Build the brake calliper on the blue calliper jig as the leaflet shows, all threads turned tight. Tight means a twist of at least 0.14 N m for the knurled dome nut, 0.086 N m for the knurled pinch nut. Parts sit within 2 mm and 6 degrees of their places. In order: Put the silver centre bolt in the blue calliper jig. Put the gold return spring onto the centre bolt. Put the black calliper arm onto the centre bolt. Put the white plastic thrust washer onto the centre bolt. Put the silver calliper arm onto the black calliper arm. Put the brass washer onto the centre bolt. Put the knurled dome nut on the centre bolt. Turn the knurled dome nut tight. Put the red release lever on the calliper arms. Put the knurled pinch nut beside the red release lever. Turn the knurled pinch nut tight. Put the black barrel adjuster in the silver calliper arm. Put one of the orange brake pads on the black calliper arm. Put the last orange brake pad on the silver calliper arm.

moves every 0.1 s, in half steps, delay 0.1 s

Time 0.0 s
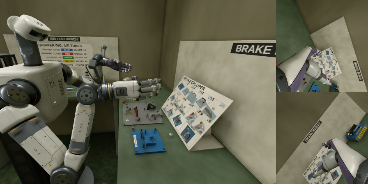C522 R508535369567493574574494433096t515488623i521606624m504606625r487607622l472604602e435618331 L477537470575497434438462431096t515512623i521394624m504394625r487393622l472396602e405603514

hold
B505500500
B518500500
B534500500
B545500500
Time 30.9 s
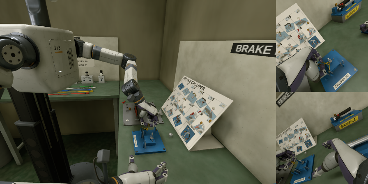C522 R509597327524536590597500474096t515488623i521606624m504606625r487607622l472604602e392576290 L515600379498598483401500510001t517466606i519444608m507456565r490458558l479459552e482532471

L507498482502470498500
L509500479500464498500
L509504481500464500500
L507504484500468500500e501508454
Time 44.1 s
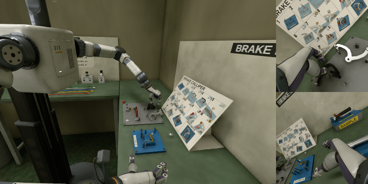C522 R509597327524536590597500474096t515488623i521606624m504606625r487607622l472604602e392576290 L533608459503600498401503513020t515471624i523436625m506436625r490460566l479461559e458523519

hold
L500510500
L498522500
L498528500
L498526500
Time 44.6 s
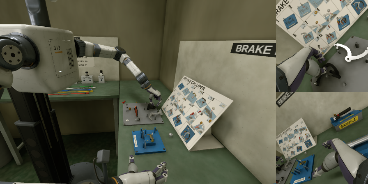C522 R509597327524536590597500474096t515488623i521606624m504606625r487607622l472604602e392576290 L533610459503600498401503513020t515471624i523436625m506436625r490460566l479461559e458524519

L500522500
L500518502
L500510500
hold
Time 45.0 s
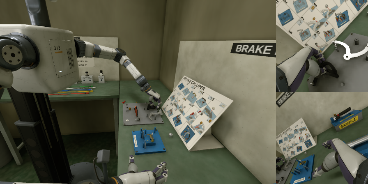C522 R509597327524536590597500474096t515488623i521606624m504606625r487607622l472604602e392576290 L533614459503600498401503513020t515471624i523436625m506436625r490460566l479461559e458527518

hold
L500500500500500502500t500495500i500505500m500505500
hold
Lt500495500i500505500m500505500
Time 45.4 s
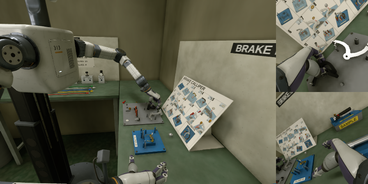C522 R509597327524536590597500474096t515488623i521606624m504606625r487607622l472604602e392576290 L533615459502600498401503513019t515470624i523437626m506436625r490460566l479461559e459527518

Lt500495500i500506500m500505500
Li500505500m500505500
Lt500500499i500506500m500500499
Lt500496499i500502499m500502499
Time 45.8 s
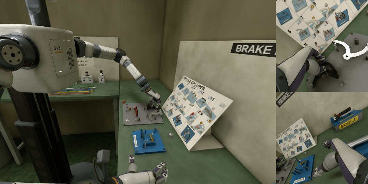C522 R509597327524536590597500474096t515488623i521606624m504606625r487607622l472604602e392576290 L533614459502600498401502513009t515466625i524443626m506442626r490460566l479461559e459527518

Lt501491497i499503498m500504498r500500498l500500499
Lt502486496i499504498m500506498r500500497l500500497
Li499505498
Lr500500497
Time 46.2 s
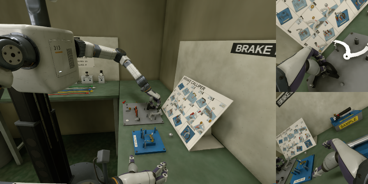C522 R509597327524536590597500474096t515488623i521606624m504606625r487607622l472604602e392576290 L533615459502600498401502513007t515465624i524444626m507442625r490460565l479460558e459527518

Lr500500497l501499498
Ll501499498
Lm499506497r500500497l500499498
hold
Lr500499497l500500498
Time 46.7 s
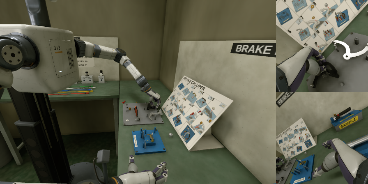C522 R509597327524536590597500474096t515488623i521606624m504606625r487607622l472604602e392576290 L533615459502600498401502513007t515465624i524444626m507442625r490460561l479459554e459527518

L500492500500500498500
L500474500r500499498l500499498
L497460488502502496500
L494454470502502494500m500505498r499499499e506482498
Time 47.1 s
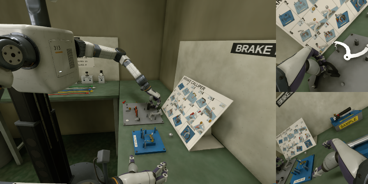C522 R509597327524536590597500474096t515488623i521606624m504606625r487607622l472604602e392576290 L533613459503600498401503513006t515465624i524444625m506443625r490459558l479459552e458526518

L489460441502504494500
L487470415502504494500
L482482397504502494500r500499499l500500499
L480488391504502494500e545516445
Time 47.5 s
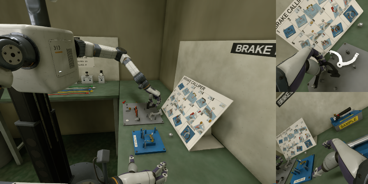C522 R509597327524536590597500474096t515488623i521606624m504606625r487607622l472604602e392576290 L531604446507600500401507515006t515465624i524444625m506443625r490458557l478458552e461524516

L482488395502502496500e548512437
L482488393502504496500e546512433
L480488393502502494500e544516426
L480488393502502494500e543514420
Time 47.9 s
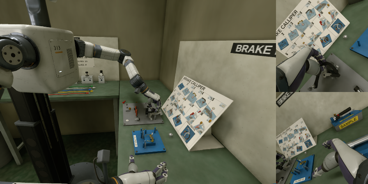C522 R509597327524536590597500474096t515488623i521606624m504606625r487607622l472604602e392576290 L527602425511599502402510517006t515465624i524444625m506443625r490458556l478458551e470527504

L480488393502502494500e539514418
L482488393502504494500e535512414
L480490393504504494500
L482488395
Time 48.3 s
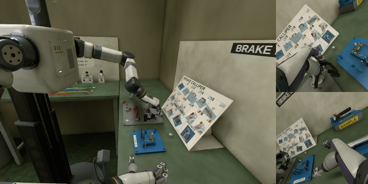C522 R509597327524536590597500474096t515488623i521606624m504606625r487607622l472604602e392576290 L524600403515599503403514519006t515465624i524444625m506443625r490458556l478458551e478530488

L482488399502502496500e520514407
L483488407502502494500e515506413
L483490415502502494500e511504418
L486492425502502496500e506504428
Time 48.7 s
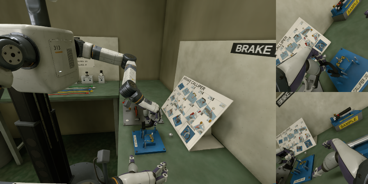C522 R509597327524536590597500474096t515488623i521606624m504606625r487607622l472604602e392576290 L520597384518598505404517521006t515465624i524444625m506443625r490458556l478458551e482533470

L490494435500502496500e502504438
L491498445502502496500
L492506457502502494500
L494514472502504494500
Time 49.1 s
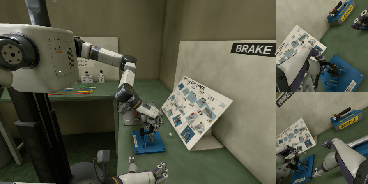C522 R509597327524536590597500474096t515488623i521606624m504606625r487607622l472604602e392575290 L518597371521598506404519522006t515465624i524444625m506443625r490458556l478458551e483533457

L497514486
hold
hold
hold
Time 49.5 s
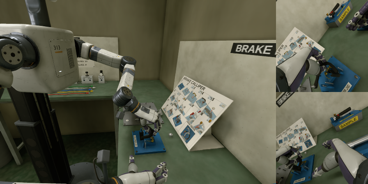C522 R509597327524536590597500474096t515488623i521606624m504606625r487607622l472604602e392575290 L518599368523597507405521524006t515465624i524444625m506443625r490458556l478458551e482535452

L500500500500500502500
L500500500502502506500
L502502502503502512500t500488496i498506498r500499500
L504502502503502516500
L504502502503502516500
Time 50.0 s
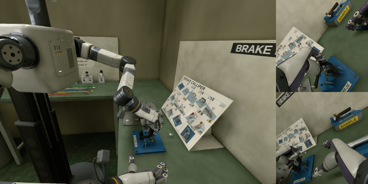C522 R509597327524536590597500474096t515488623i521606624m504606625r487607622l472604602e392575290 L518599368519598507405517525006t515465624i524444625m506443625r490457556l478458551e482535453

L502502500501504512500
L500502500501502510500
hold
L502500500502500504500
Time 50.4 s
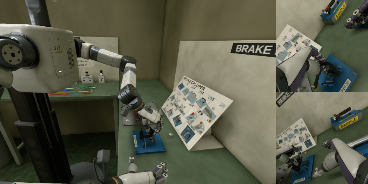C522 R509597327524536590597500474096t515488623i521606624m504606625r487607622l472604602e392575290 L518599369511599508404509527006t515465624i523444625m506443625r490457556l478458551e483534453

hold
hold
hold
L498500498500502498500
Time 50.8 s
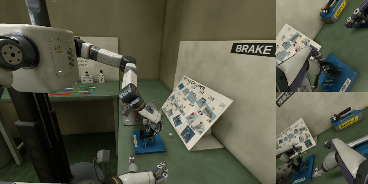C522 R509597327524536590597500474096t515488623i521606624m504606625r487607622l472604602e392575290 L518600369508599509404506527006t515465624i523444625m506443625r490457556l478458551e483534453

L498500498500504496500
L498500496502506496500
L500500496502506494500
L500502496502506496500e502492494
